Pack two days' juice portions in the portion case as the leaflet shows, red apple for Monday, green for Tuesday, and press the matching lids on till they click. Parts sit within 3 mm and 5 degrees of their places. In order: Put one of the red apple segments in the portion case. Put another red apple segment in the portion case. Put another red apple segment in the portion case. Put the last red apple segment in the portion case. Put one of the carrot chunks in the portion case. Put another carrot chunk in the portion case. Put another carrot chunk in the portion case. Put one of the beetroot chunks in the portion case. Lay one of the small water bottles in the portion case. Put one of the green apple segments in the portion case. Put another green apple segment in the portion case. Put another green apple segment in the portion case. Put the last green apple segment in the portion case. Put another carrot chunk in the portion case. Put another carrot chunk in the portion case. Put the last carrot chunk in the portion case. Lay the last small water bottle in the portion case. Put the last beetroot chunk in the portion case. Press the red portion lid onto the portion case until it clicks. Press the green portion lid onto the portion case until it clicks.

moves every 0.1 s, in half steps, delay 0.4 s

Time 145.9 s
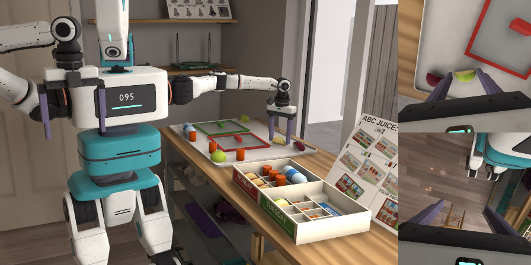C516 R419573498500600500588500548128e345519497 L594640686500600500425500567077e519567678

hold
L500492500
L500478500
L499452498e496488501
L499430490500498500500e495482504
L495422468500492500500
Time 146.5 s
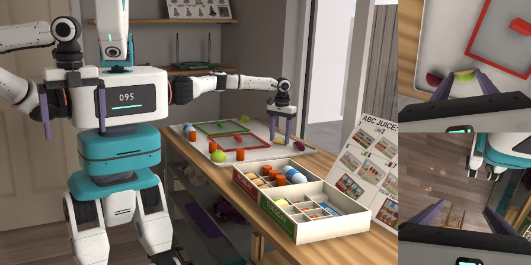C516 R419573498500600500588500548128e345519497 L594640686500600500425500566067e519567678

L490426440500488500500
L487446407500484500500
L483468383498480501500e500498500
L481484371498478501500e511502494
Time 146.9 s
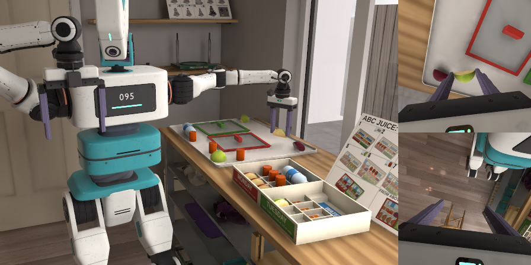C516 R419573499500600500588500548128e345518497 L594628684500600500424500565067e519564679

Re500500500 L482490367498476501500e520502489
L481492365498474501500e534502482
L483492364496476501500e541500478
L481496365496476501500e549506471
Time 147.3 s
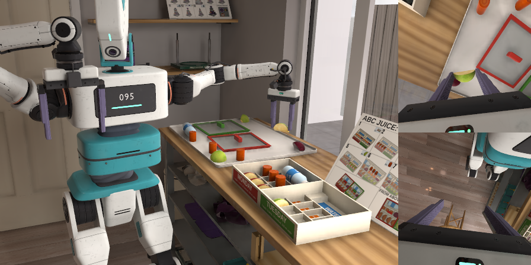C516 R419573498500600500588500548128e345519497 L590617662501600501416500554067e517560679

L481496363498476501500
L481498365498476501500
L481498365498474501500
L482500367498474501500
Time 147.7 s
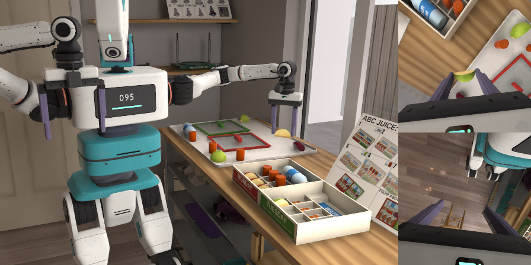C516 R419573498500600500588500548128e345519497 L586615633500600500407500538067e523560676

L482500367497476499500
L482502367497476499500
L482502367500476500500
L482504367500474500500
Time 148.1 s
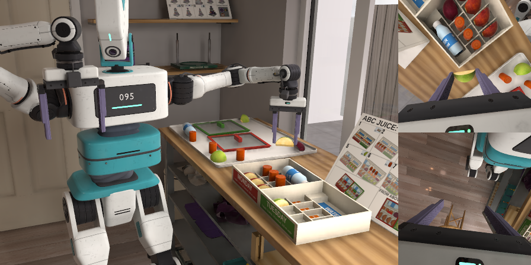C516 R419573499500600500588500548128e345519497 L581615603500600501402500519067e537560665

L482506367497474499500
L480506367497476499500e537510386
L480508367499476498500e527504381
L482510367497476499500
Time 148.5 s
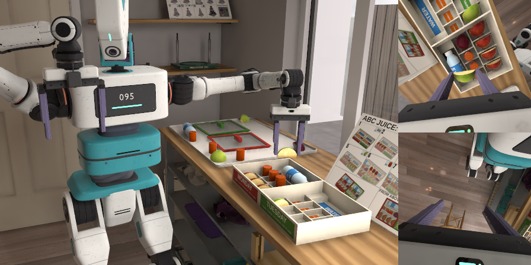C516 R419573499500600500588500548128e345518497 L577615573500600501400500501067e552562646

L482512369497476499500
L484518379497478499500
L486522397499482498500
L491522429499486498500
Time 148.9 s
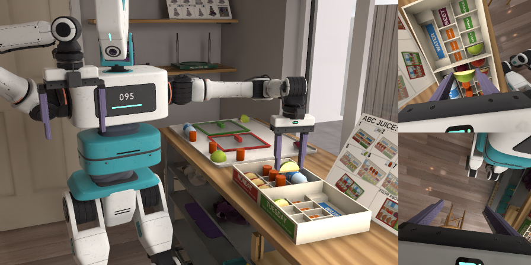C516 R419573498500600500588500548128e345518497 L572617544500600501402500482067e560565619

L496518457497492499500
L500512483
hold
L500502500
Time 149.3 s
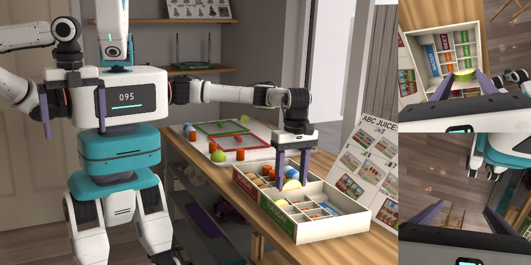C516 R419573498500600500588500548128e345519497 L568621519500600501406500467067e559566593

L500500500
hold
hold
L500512500501500502500
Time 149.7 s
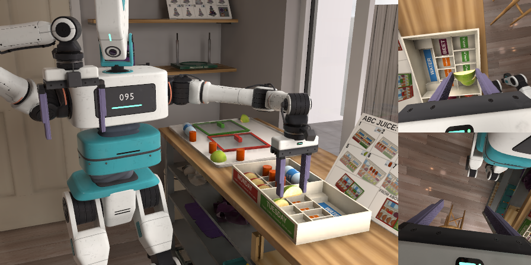C516 R419573499500600500588500548128e345519497 L568623515501600500406501465067e558567589

L499526498
L499542498
L499552498500502500500
L498552501
L498542501
L498526501
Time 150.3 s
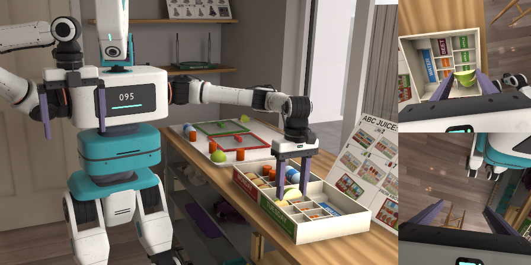C516 R419573499500600500588500548128e345519497 L568625515500600500406500465067e558569588

L500514500
L499506498
hold
hold
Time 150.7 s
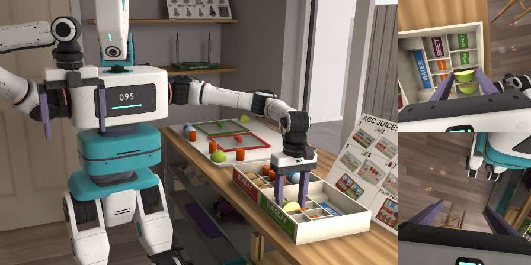C516 R419573498500600500588500548128e345519497 L568637515500600500406500466067e557573589

hold
L500498500500500500510
L500500500500500500503
L500496500
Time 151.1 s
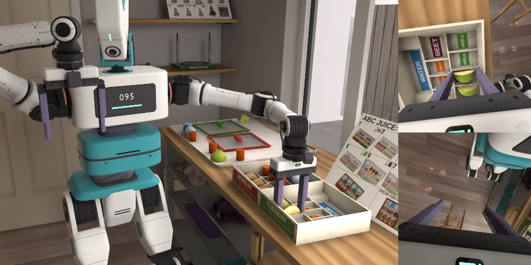C516 R419573498500600500588500548128e345519497 L568639515500600500406500465067e557574589

L500490500
L500488500
hold
hold
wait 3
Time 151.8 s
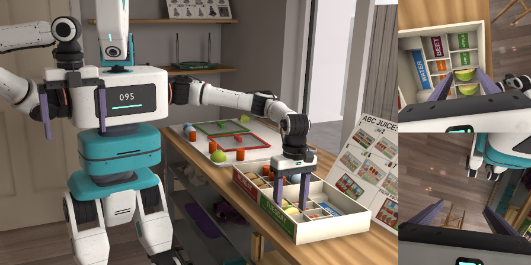C516 R419573498500600500588500548128e345519497 L568638515500600500406500465074e557573589

hold
L500500500500500500488
hold
hold
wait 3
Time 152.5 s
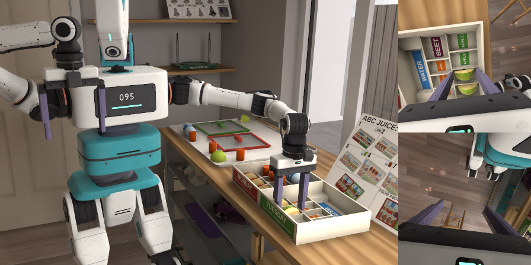C516 R419573498500600500588500548128e345519497 L568637515500600500406500466070e557573589

hold
L498500501
L496500499
L493500498
L492500496
hold
L500496500
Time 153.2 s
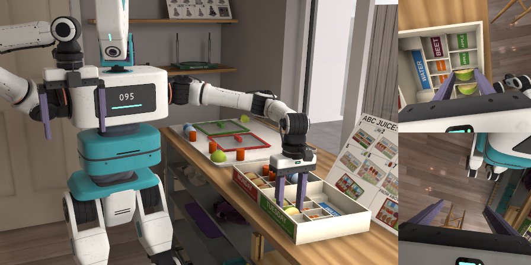C516 R419573498500600500588500548128e345519497 L567637515500600500406500466058e557573589

L500484500
L500466500
L500446500
L503446501
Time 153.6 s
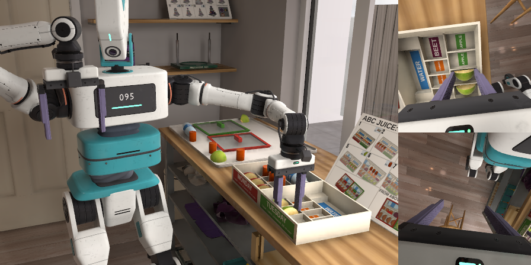C516 R419573498500600500588500548128e345519497 L566637514500600500406500466058e557573589

L508466504
L510486503
hold
hold
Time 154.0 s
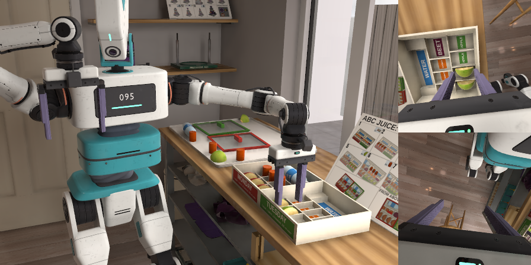C516 R419573498500600500588500548128e345519497 L566630514500600500406500466058e557570588

hold
L500500500 B498500500
B492500498
B484500496
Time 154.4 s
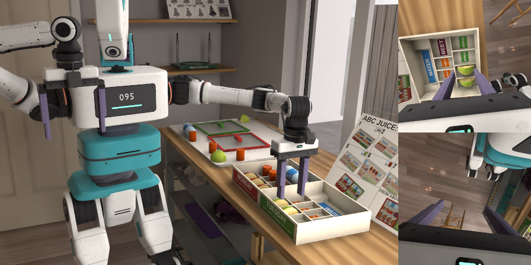C516 R419573498500600500588500548128e345519497 L568625515500600500406500466058e558568588

B476500495
B469500494
B462500492
B455501490
B449501488
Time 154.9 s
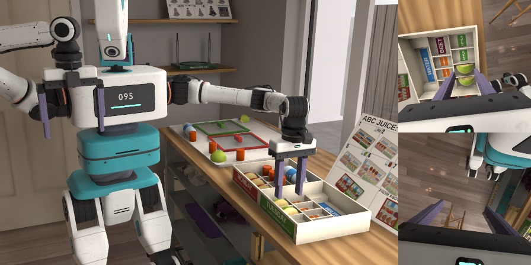C516 R417573501500600500588500548128e343519501 L566625517500600500406500466058e556568590

B443501487
B439500486
B436501486
B434501485
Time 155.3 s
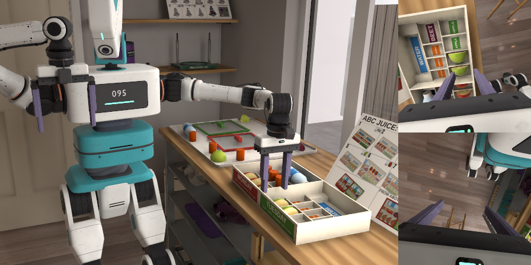C516 R407573516500600500589500546128e333519517 L556625528500600500405500468058e548568602

B432501485
B431501485
B432501485
B433501485
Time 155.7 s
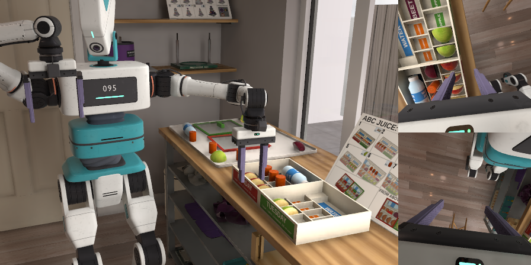C516 R391573541500600500591500542128e317519545 L541625546500600500404500472058e536568620

B435501485
B438501486
B442500487
B447500488
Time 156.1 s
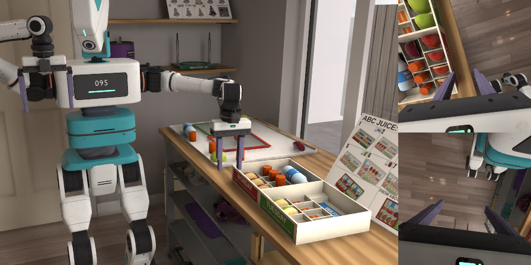C516 R375573570500600500593500538128e301519577 L524625568500600500403500477058e523568642

B453501490
B459501491
B466500492
B473500494
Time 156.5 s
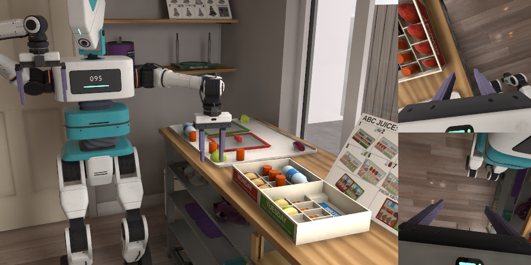C516 R361573597500600500594500533128e288519607 L510625589500600500402500481058e512568663

B481500496
B489500498
hold
hold
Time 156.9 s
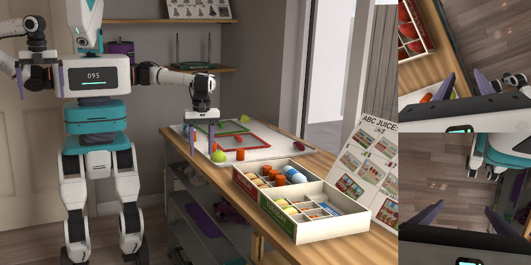C516 R352573615500600500595500531128e279519628 L501625603500600500401500484058e505568677

hold
hold
hold
L502498506500496500519
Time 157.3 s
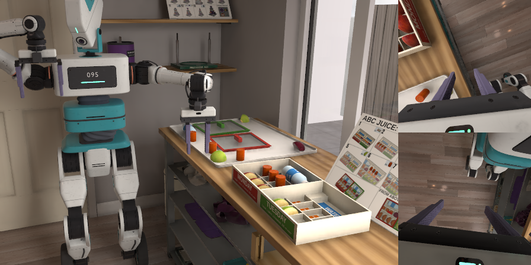C516 R350573621500600500595500530128e277519634 L499625607500600500401500485058e503568681

L505496515500490500500
L512494536500478500500
L523492560500462500500
L530490583500448500500
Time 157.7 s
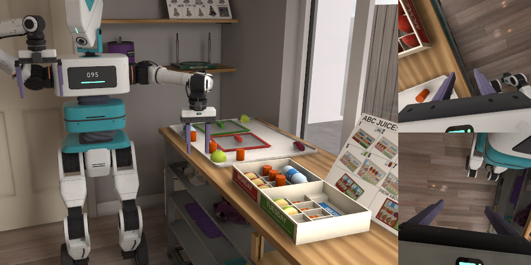C516 R350573620500600500595500530128e277519634 L499625607500600500401500485058e504568681

L534490598500440500500
L536490604501434502500
L536492604501432502500
L536492604501434502500
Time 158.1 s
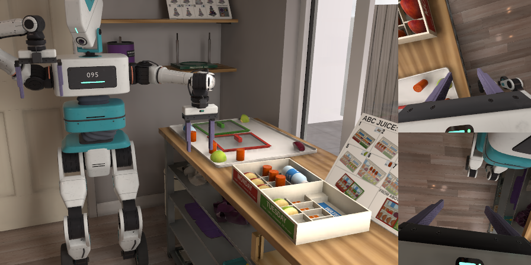C516 R350573620500600500595500530128e277519634 L502624615500600500405500468077e507568689

L538494605502434499500
L538496605502434499500
L536496604501434502500
L536496604501434502500
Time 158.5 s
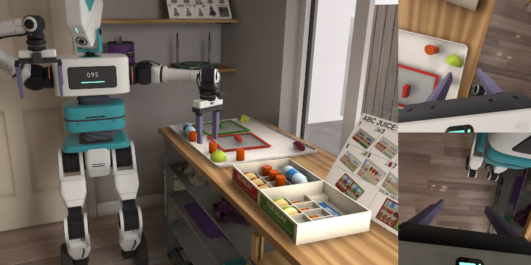C516 R350573620500600500595500530128e277519634 L509622637500600499432499427077e512567712

L536496606503434501500
L536498606502434499500e464484586
L536500606502434499500
L538500605500434500500
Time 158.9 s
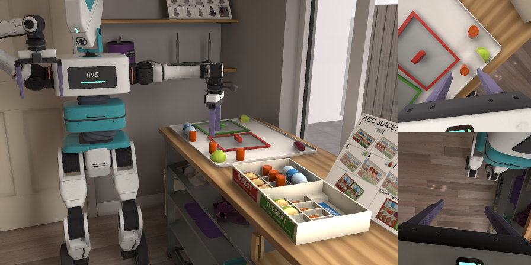C516 R350573620500600500595500530128e277519634 L518620660500600499477499403077e510563735

L538500605501434502500
L536500604503434501500
L536502604502434499500e457492548
L538502605502434499500e455494547
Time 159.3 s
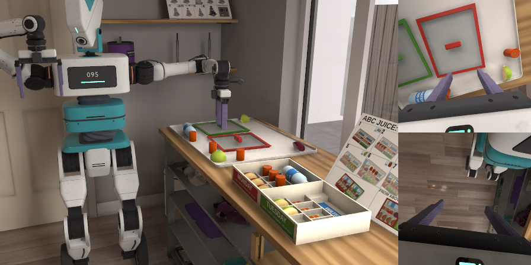C516 R350573621500600500595500530128e277518634 L526620684500600499528499404077e502559755

L538502605500434500500e459494540
L536504606500434500500e461496534
L536504604502434499500e469494526
L536504604502434499500e477498519
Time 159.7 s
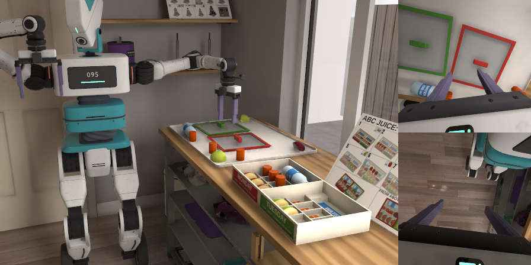C516 R350573620500600500595500530128e277519634 L533620704500600500567500426077e491556769

L538506603502434499500
L538506605502434499500
L536506606502434499500
L536508604502434499500
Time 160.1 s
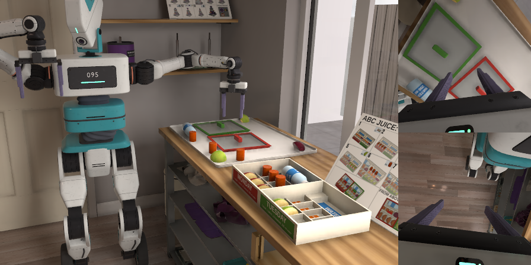C516 R350573621500600500595500530128e277519634 L543621731500600499597500475077e483555777

L536510604502434499500e511512494
L538512605502434499500
L537512602501436497500
L534512592502442499500
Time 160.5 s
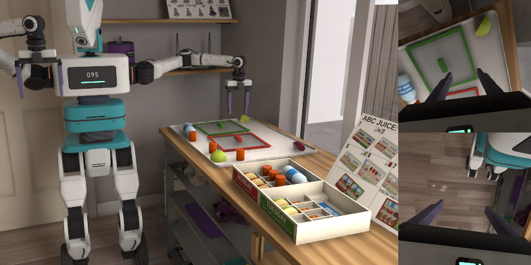C516 R350573620500600500595500530128e277519634 L551622754500600500596501527077e480554779

L532512580502450499500
L523514554502466499500
L512514530502482499500
L506512513502492499500
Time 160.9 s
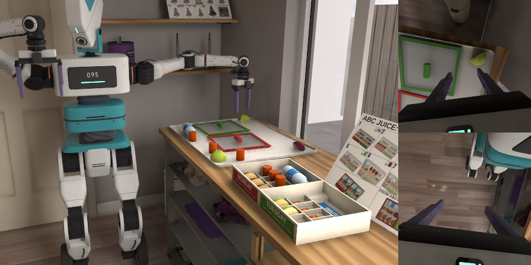C516 R350573621500600500595500530128e277519634 L559625778500600499571501571077e484556776

L505512502
L502508499
L501504497
hold
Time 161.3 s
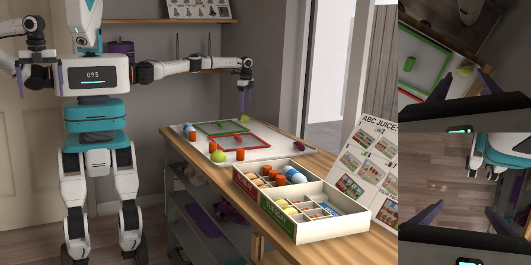C516 R350573620500600500595500530128e277519634 L564627791499600499548501588077e493559768

hold
L500500500
hold
L500502500
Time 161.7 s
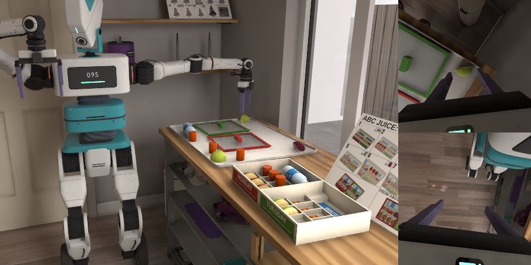C516 R350573620500600500595500530128e277519634 L564629791500600500547500588077e493560768

L499510498
L499518496499500498500
L497528499
L498534501
L499534498
L502528499
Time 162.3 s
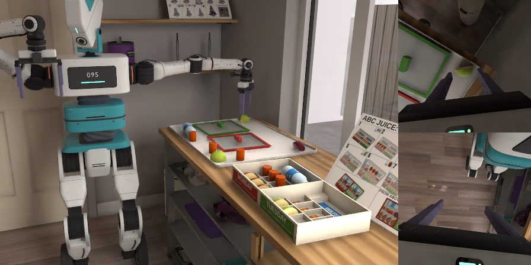C516 R350573620500600500595500530128e277519634 L564630791500600500548500588077e493560768

L500518500
L500510500
hold
hold
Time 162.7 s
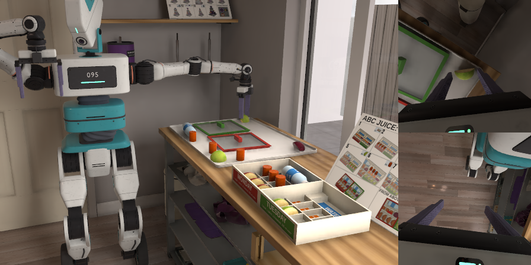C516 R350573620500600500595500530128e277519634 L564636790500600500547500588077e492563769

hold
hold
hold
hold
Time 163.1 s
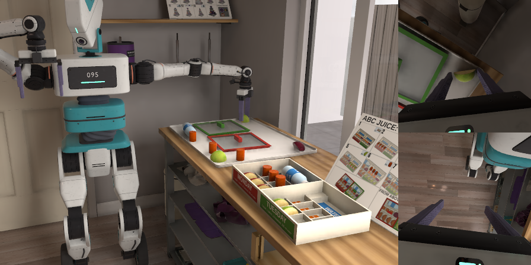C516 R350573620500600500595500530128e277519634 L564640790500600500547500588077e492565769

hold
L502500499500500500486
hold
L499500498
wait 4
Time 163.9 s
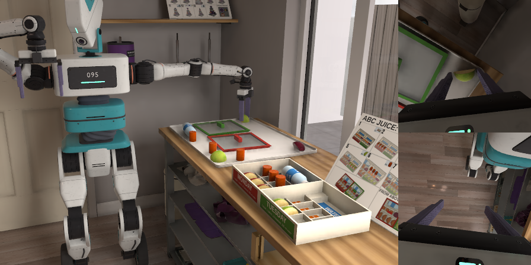C516 R350573620500600500595500530128e277519634 L564640790500600500547500588077e493565768

hold
L500494500
L500486500
L500466500
L500448500
L498440501
L500442500
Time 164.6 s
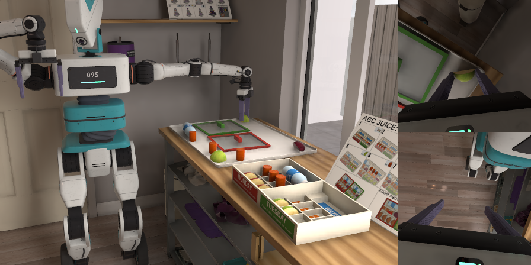C516 R350573620500600500595500530128e277519634 L564640790500600500547500588067e492565769

L500460500
L499480498
hold
L500498500
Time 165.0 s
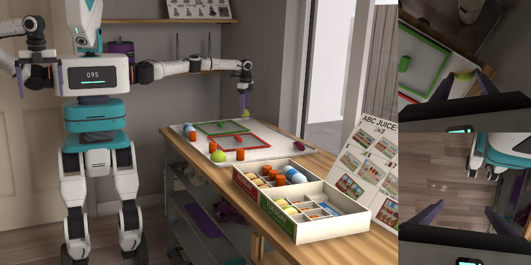C516 R350573620500600500595500530128e277519634 L564629790500600500547500588067e492559769

hold
hold
B501500500
B503500500
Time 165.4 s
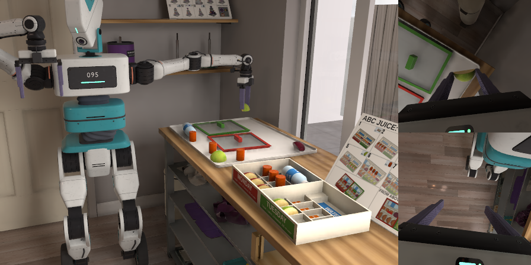C516 R350573620500600500595500530128e277519634 L564623790500600500547500588067e492556769

B508500501
B514500501
B520500502
B525500502
B531500503
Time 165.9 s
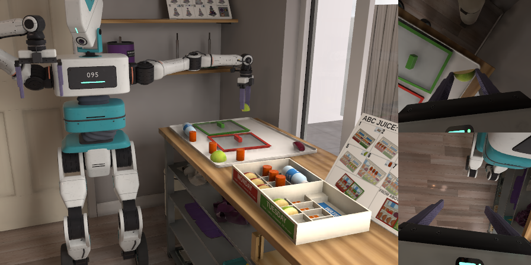C516 R350573620500600500595500530128e277519633 L564623789500600500547500588067e492556768

B536500503
B541500503
B545500504
B549500504
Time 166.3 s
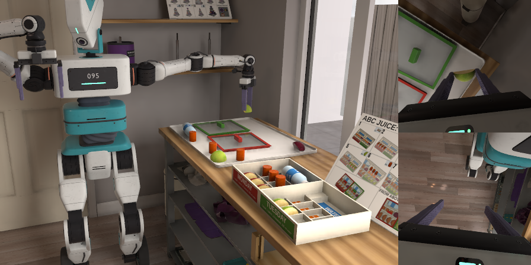C516 R354573610500600500595500530128e280519625 L567623781500600500547500588067e494556761

B553500504
B557501505
B561501505
B563500505
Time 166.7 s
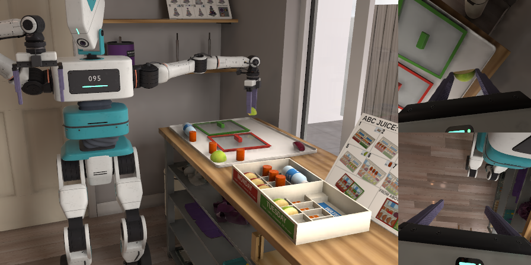C516 R359573595500600500595500531128e286519607 L571623768500600500546500589067e499556745

B566500506
B568500506
B570501506
B571501506
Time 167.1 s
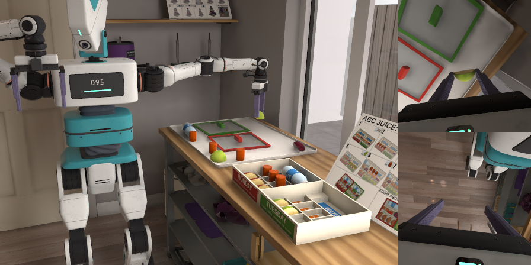C516 R370573567500600500594500533128e296519582 L579623744500600500545500589067e506556723

B572500506
B572500506
B572500506
B571501506
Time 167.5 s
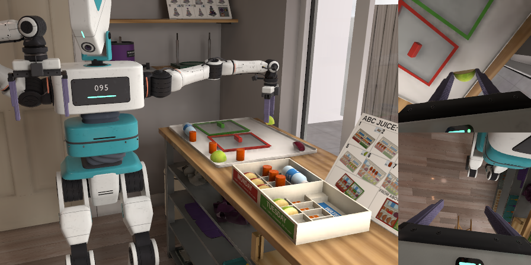C516 R382573538500600500594500535128e307519551 L588623718500600500543500590067e515556697

B570501506
B568500506
B567500506
B565500505
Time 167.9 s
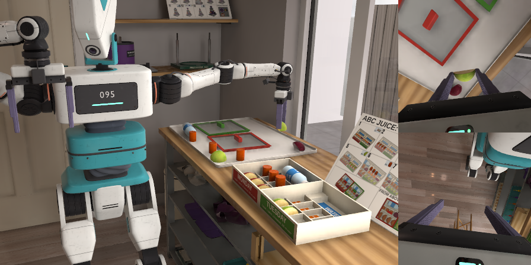C516 R395573507500600500593500536128e320519519 L597623691500600500541500591067e525556668

B562500505
B558500505
B555501505
B551501504
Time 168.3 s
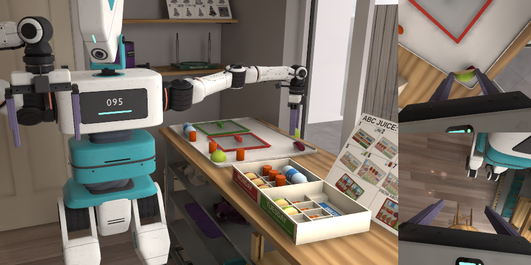C516 R408573479500600500592500538128e333519489 L607623666500600500539500592067e536556642

B547500504
B542500504
B537500503
B532500502
